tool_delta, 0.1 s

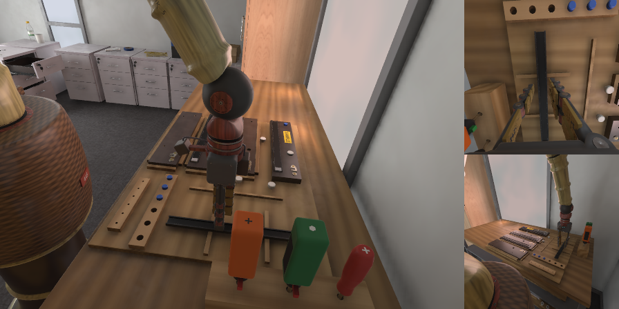R 2 418 383, 0 100 0, 11 0 99, 35. Base. Camera 487, 3 55 83, 100 -6 0

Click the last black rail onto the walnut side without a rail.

R500502500
